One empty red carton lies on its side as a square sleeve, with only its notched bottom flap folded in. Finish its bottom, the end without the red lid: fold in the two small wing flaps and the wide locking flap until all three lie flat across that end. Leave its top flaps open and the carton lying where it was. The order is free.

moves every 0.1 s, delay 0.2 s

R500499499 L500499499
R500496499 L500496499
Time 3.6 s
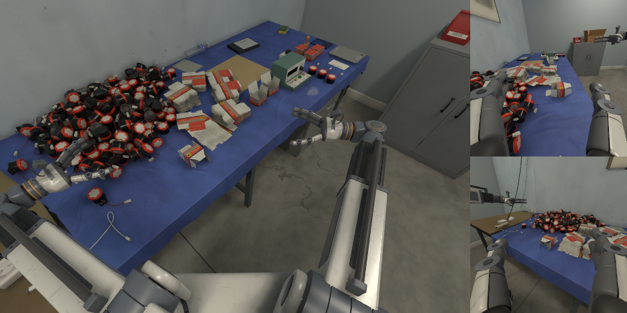C552 R552634389402507519519494598126t500425646i512574647m488574647e600626355 L390636357565508576575512435126t500575645i512426647m488426647e372628299

R500489499e500490500 L500489499e500490500
R501480499e500482500 L500480499e501481501
R501474499e500475500 L500474499e500475500
R500473499e500475500 L500473499e500474500
R500474500e500475500 L500473500e500475500
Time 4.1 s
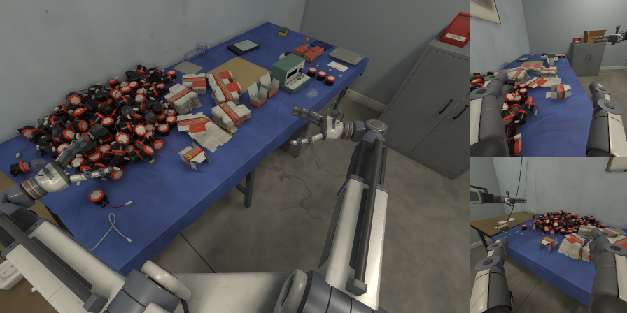C551 R552630388402507519518494598126t500425646i512574647m488574647e599623354 L389633356565508576575512435126t500575645i512426647m488426647e371625298

R500479500e500479500 L500478500e500479500
R500487500 L501487500
R500495499
hold
L500498499
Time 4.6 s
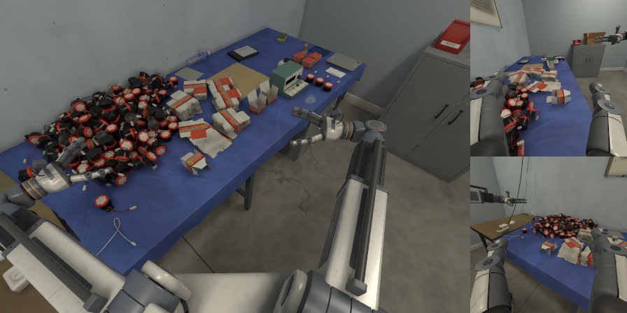C552 R554637390402507519518494598126t500425646i512574647m488574647e602630356 L392640358565508576575512435126t500575645i512426647m488426647e374632301

hold
hold
L510507505499502507500t500495500i500505500m500505500
L520516510498503514500t500488500i500512500m500512500
L527520514497504518500t500488500i500512500m500512500
L527520513497504518500t500490500i500511500m500511500
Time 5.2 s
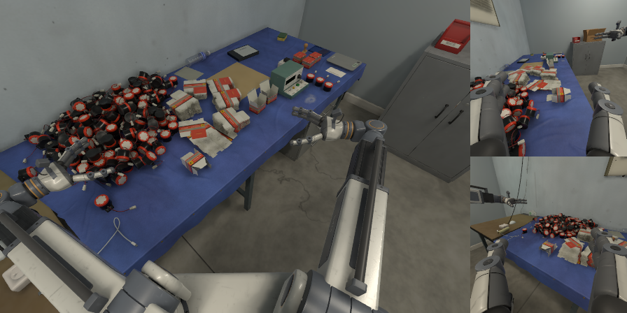C552 R554637390402507519518494598126t500425646i512574647m488574647e602629356 L394642359565512575573516433126t500572646i512429647m488429647e375631301

L526520513497504518500t500493500i500511500m500511500
L526520513497504518500t500495500i500511500m500511500
L526520514497504518500t500495500i500511500m500511500
L527520514497503518500t500494500i500511500m500511500
L527520513497503518500t500492500i500511500m500511500
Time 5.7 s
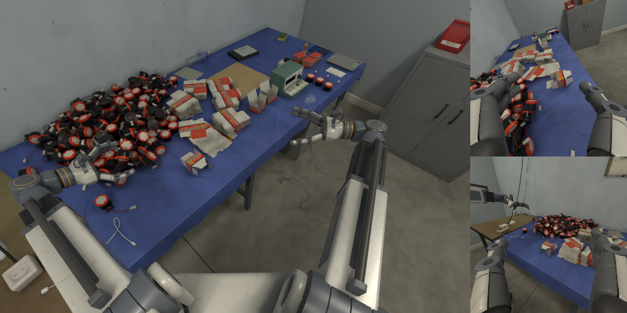C552 R554637390402507519518494598126t500425646i512574647m488574647e602629356 L407653366563536569560533427093t500558646i512448647m488448647e387628309

L527520513497504518500t500492500i500511500m500511500
L525520513497504518500t500491500i500512500m500512500
L524519513497504517500t500491500i500512500m500512500
L523519515497503517500t500491500i500512500m500512500
L522519518497503518500t500491500i500506500m500506500
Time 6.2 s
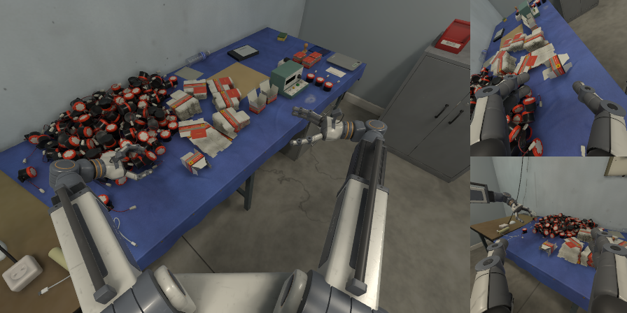C552 R554637390402507519518494598126t500425646i512574647m488574647e602629356 L421666374551560562541546421062t500545646i512466647m488466647e406626318

L524521519498503517500t500489500i500505500m500505500
L527523518498504515500t500488500
L530525517498503514500t500497499i500504499m500504499
L533525516498503515500t500491497i500508498m500508498
L535525513498503515500t500497499i500502499m500502499
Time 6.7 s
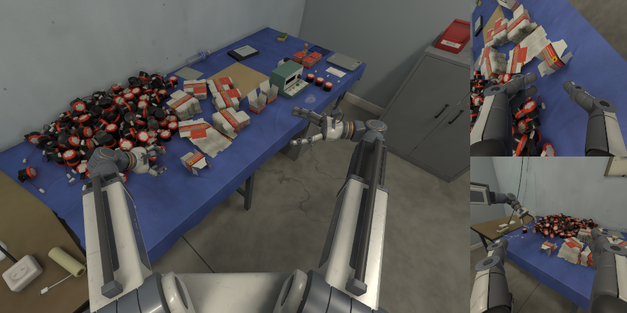C552 R554637390402507519518494598126t500425646i512574647m488574647e602629356 L433678384536575556522552417039t500530646i512475647m488475647e423629328

L534524510497503515500t500490498i500504499m500504499
L527519506498502512500t500500501i500496501m500496501
L518511503499502508500
L509505500
hold
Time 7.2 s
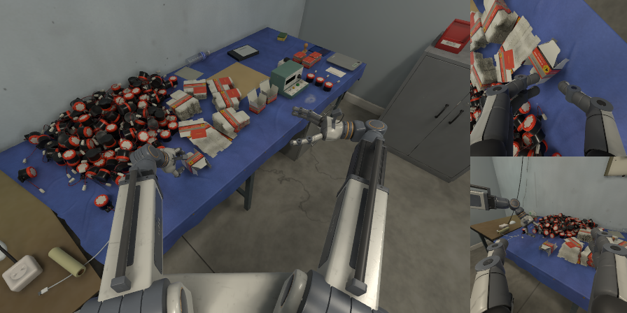C552 R554637390402507519518494598126t500425646i512574647m488574647e602629356 L447689388520583552506552415032t500525645i512476646m488476646e441633333

L500499499500500500500
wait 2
L502512507
L505526516
L508534521
L508532520500501500500
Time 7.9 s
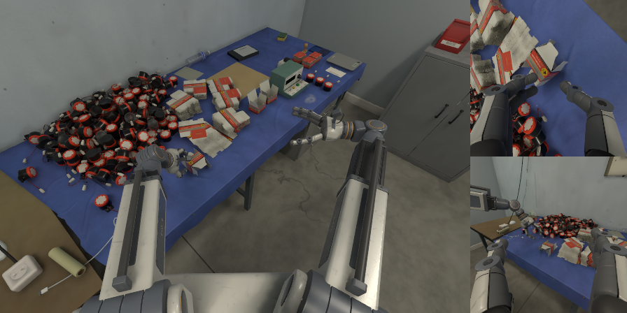C552 R554637390402507519518494598126t500425646i512574647m488574647e602629356 L449693390520583551505552414035t500527645i512475647m488475647e442638337

L505524513
L501516507
L500511500
L500509497
L500505497
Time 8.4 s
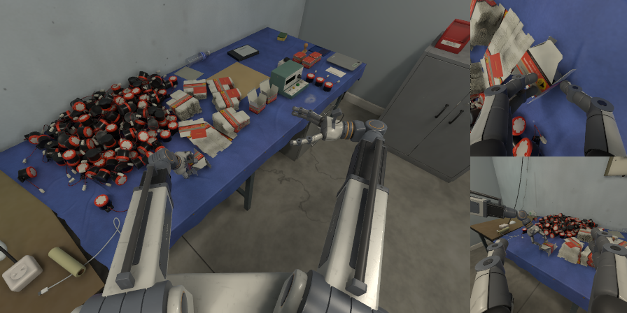C552 R554637390402507519518494598126t500425646i512574647m488574647e602629356 L451706398521583551504551414035t500527645i512475647m488475647e443648343

hold
Lm500505500
hold
Lm500507500
L500503500501496500500
L502504500505490500500m500508499
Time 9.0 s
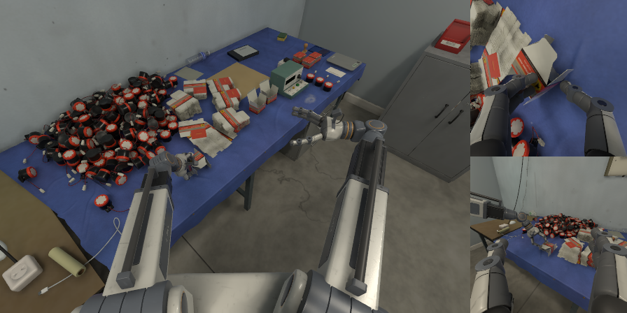C552 R553631386402507519518494598126t500425646i512574647m488574647e601624352 L451702393520583552504552415037t500527645i512475647m488470647e443643338

L504504500507485499500m500509499
L504503501505483498500m500509499
L504503502504482497500m500510499
L504503501505482498500
L504504501507482500500m500510499
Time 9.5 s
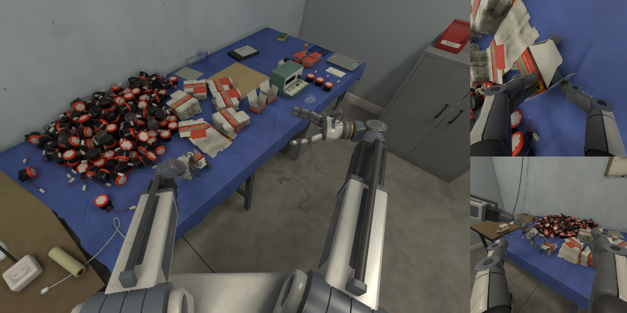C552 R553631386402507519518494598126t500425646i512574647m488574647e601624352 L452702393510578562519559422036t500527645i512475647m488472647e449645333

L504505502507483501500
L504505502507484502500m500511498
L504505501507485503500
L504506501507485504500m500512497
L503506502507485506500m500513497
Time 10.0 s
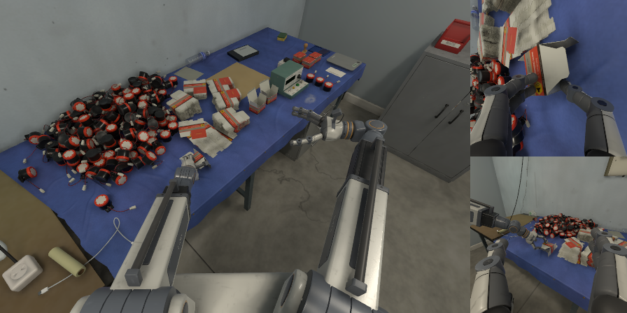C552 R553631386402507519518494598126t500425646i512574647m488574647e601624352 L453703395487568572539570440036t500527645i512475647m488472647e462651329

L502506502508485507500m500514497
L501504502507487506500m500516496
L501503501505491504500m500516496
L500502501502495502500m500517496
Lm500517496
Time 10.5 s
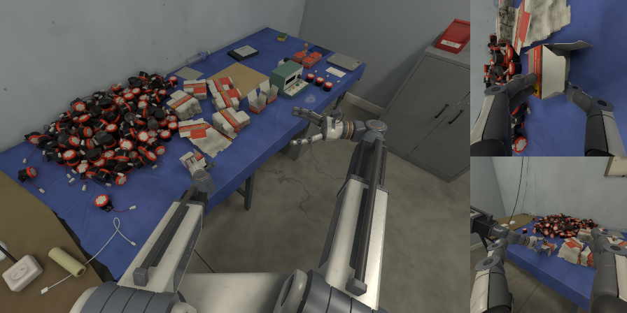C552 R553631386402507519518494598126t500425646i512574647m488574647e601624352 L454704396464556575542581460037t500527645i512475647m488471647e474658330

Lm500518495
Lm500518495
Lm500519495
L500499498
L502496497m500520494
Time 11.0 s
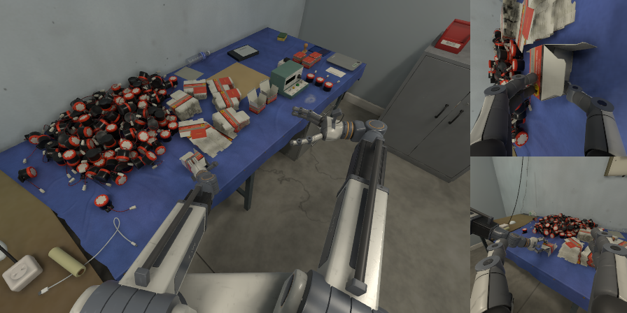C552 R553631386402507519518494598126t500425646i512574647m488574647e601624352 L454704397461554574542583462037t500527645i512475647m488471647e475659330

L508493495500499495500
L518492493501499489500
L525492496502499484500
L527492503502499482500
L525493512502499482500m500507498
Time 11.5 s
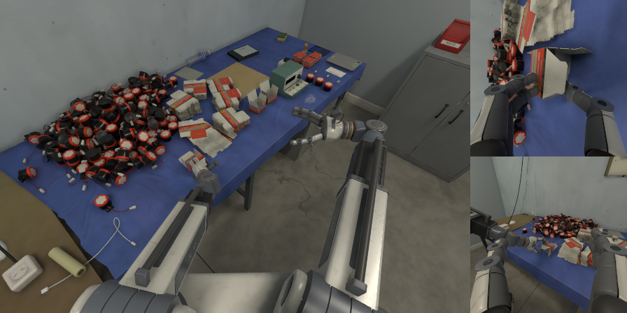C552 R553631386402507519518494598126t500425646i512574647m488574647e601624352 L459702395465557575549579463032t500527645i512475647m488481645e477655328

L521494519502499483500m500498501
L512495523501499485500m500488504
L500496524501499490500m500487504
L491499521501500494500m500490502
L487501516m500495501
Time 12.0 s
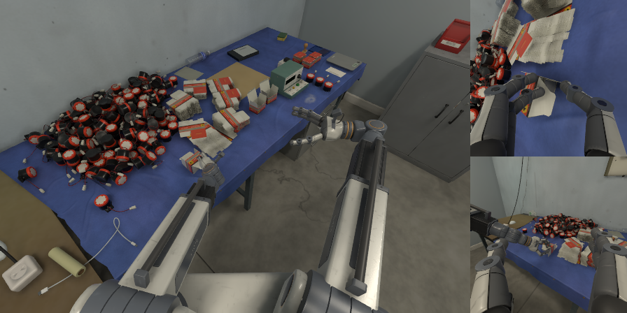C552 R553631386402507519518494598126t500425646i512574647m488574647e601624352 L469700402479562576569564466030t500527645i512475647m488485644e478651333

L488503509
L495505502
L499506498500504501500
L499505495500510502500m500501500
L497504495500515501500
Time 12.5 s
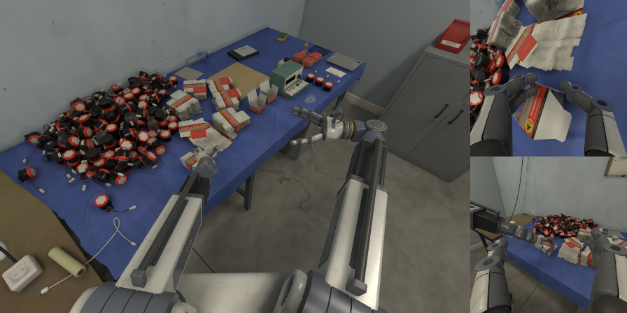C552 R554637390402507519518494598126t500425646i512574647m488574647e602629356 L465707413483562576572561466035t500527645i512475647m488474646e473658344

L496503495500515500500m500505500
L495501496500514500500t500498500i500502500m500504500
L496501497501514502500t500495499i500504499m500506499
L497502497503514505500t500495499
L497503496504513506500
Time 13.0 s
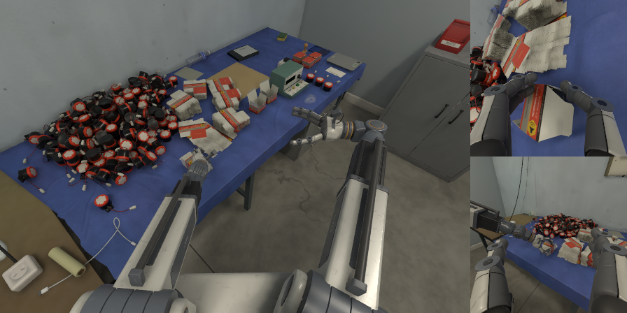C552 R553631386402507519518494598126t500425646i512574647m488574647e601624352 L464702407500562579560563451036t500526645i512476647m488470647e463654336

L497504496505513507500
L497504496505513507500t500501500i500499500m500504499
L497504496505513507500t500502500m500503499
L497503497506514506500t500503501i500498501
L497503497507515507500t500503501m500502500
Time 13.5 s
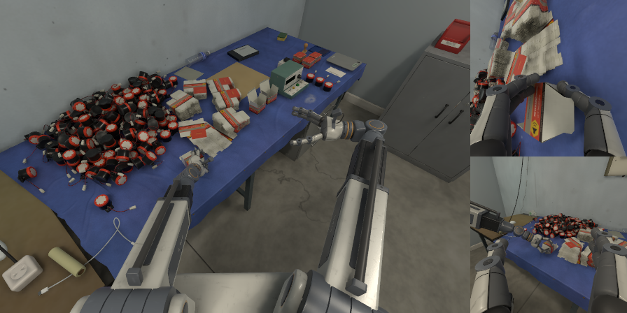C552 R553631386402507519518494598126t500425646i512574647m488574647e601624352 L463703406512556582541573445031t500522644i512478646m488470647e457658333

L496503497508515507500t500501500
L496503498509514507500m500503500
L497503498510513507500
L497502499509511506500m500504499
L498501499507507504500t500499500i500501499
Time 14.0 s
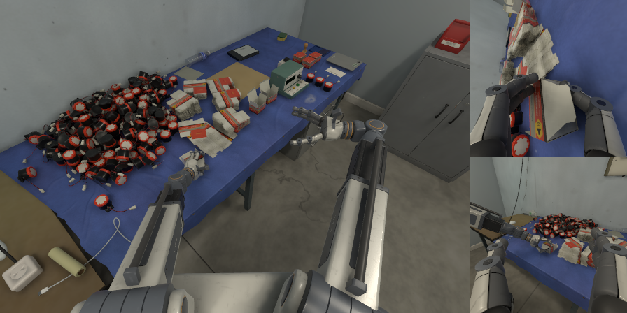C552 R554637390402507519518494598126t500425646i512574647m488574647e602629356 L462710409526547585518584448035t500525645i512476647m488470647e449669337

L499500499504504502500m500504499
Lt500498500i500502499m500505499
hold
Lt500499500m500504500
hold
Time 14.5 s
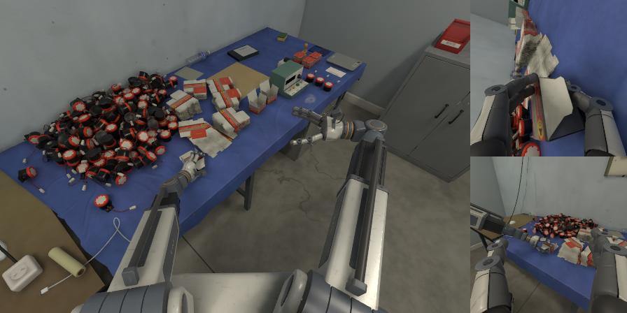C552 R554637390402507519518494598126t500425646i512574647m488574647e602629356 L462711409532541586509589455033t500524645i512476646m488471647e446672336

L501498498i500501500m500503500
L503495496t500501500
L506492490498500498500
L510491481493499494500t500503501i500498501m500504500
L512490476490498491500
L510488478488497489500
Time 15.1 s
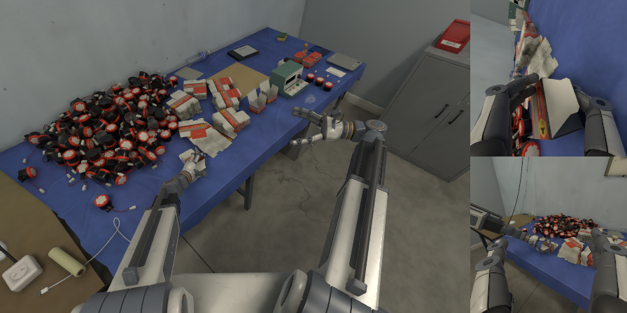C552 R554637390402507519518494598126t500425646i512574647m488574647e602629356 L464709405533543584512586451033t500525645i512477646m488473647e448669333

L505484484488497488500
L499479492488498488500
L492479499489498489500
L486483506489498490500
L482490512490497490500
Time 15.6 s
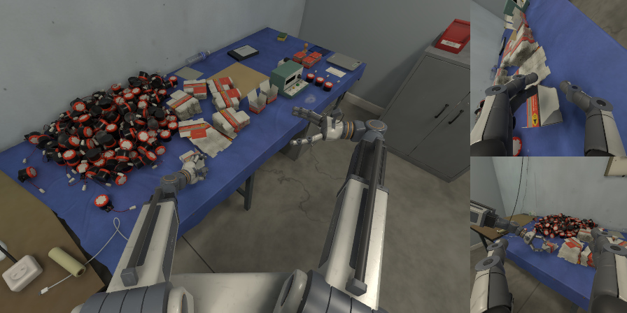C552 R554637390402507519518494598126t500425646i512574647m488574647e602629356 L467702398538552577528572437034t500526646i512475647m488475647e448660330

L479496516491498491500
L481503515493498493500
L488510509
L496514503
L499514500500500500500
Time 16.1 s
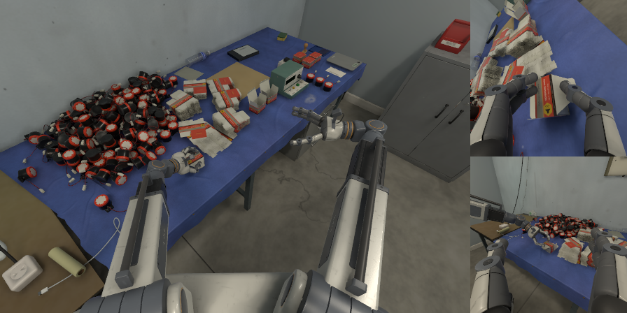C552 R554637390402507519518494598126t500425646i512574647m488574647e602629356 L457701405543558569540557428034t500526646i512475647m488475647e438656340

L499513500
L499511500
L499509500502500502500
L499508499507500506500
L500508500511500509500m500504499
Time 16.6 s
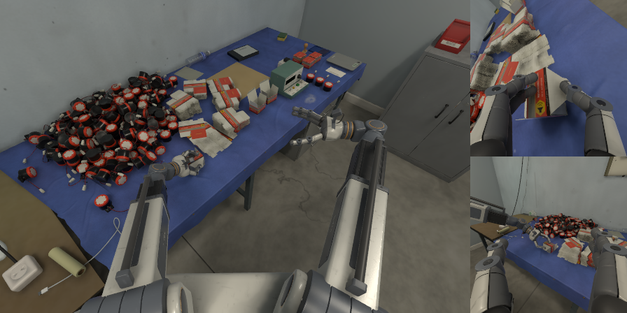C552 R554637390402507519518494598126t500425646i512574647m488574647e602629356 L457707405543557570540557428036t500526646i512475647m488472647e437660341

L501508499513500511500m500507499
L501507499513500511500m500509499
L500507499513500511500m500509499
L499506500513499511500m500510499
L499506500513499511500m500510498
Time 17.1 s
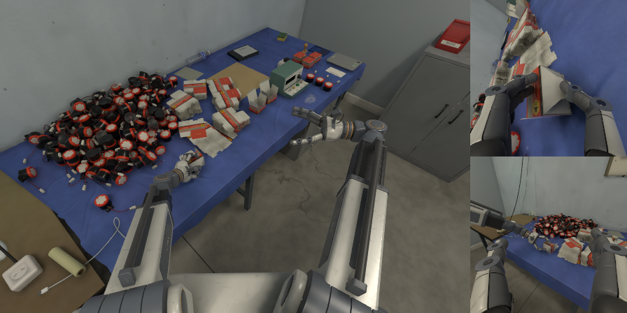C552 R553631386402507519518494598126t500425646i512574647m488574647e601624352 L457704401534548581529576442037t500526646i512475647m488470647e441661331

L499506500512500510500m500510498
L499505500509500507500
L499504500505500504500m500510498
L499503500502499502500
Lm500511498
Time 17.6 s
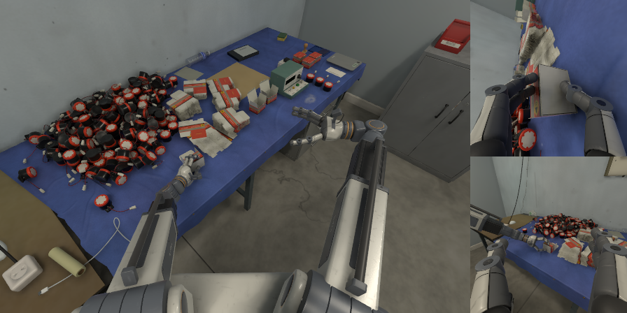C552 R553631386402507519518494598126t500425646i512574647m488574647e601624352 L456705401527535590515590460036t500526646i512475647m488472647e444669327

hold
L499502500499500500500m500512498
Lm500512497
Lm500513497
L500501500t500504499i500496499m500511497
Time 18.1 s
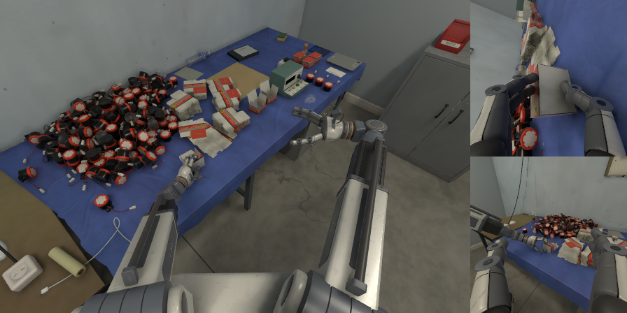C552 R553631386402507519518494598126t500425646i512574647m488574647e601624352 L456705401527535590515591461036t500526646i512475647m488472647e444669327

L501499498t500514499i500488500m500501498
L502494495499500500500t500525499i500480500m500490499
L500484487493501501500t500525500i500476500m500480500
L496474479487501503500t500516500m500477500
L492471480484500505500t500506500m500483500
L490475486483500506500
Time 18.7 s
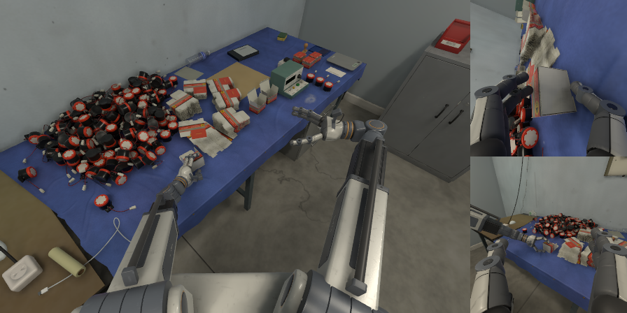C552 R554637390402507519518494598126t500425646i512574647m488574647e602629356 L457709403527538588514589457071t500548645i512457647m488464646e445671329

L489477492483500505500m500497500
L487476494482500505500
L488477495483500505500
L490481495487499504500
L494488496492499503500
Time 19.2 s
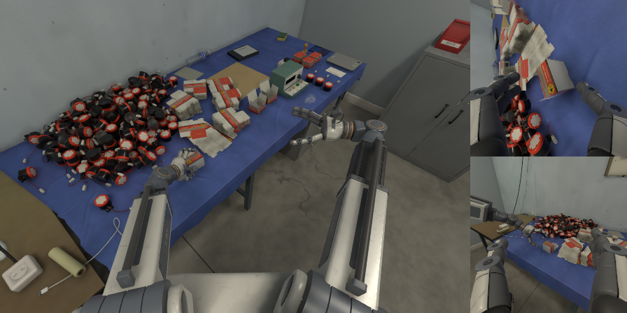C552 R554637390402507519518494598126t500425646i512574647m488574647e602629356 L452697396523564573506574433089t500554645i512448647m488447646e444648329

hold
hold
hold
hold
hold
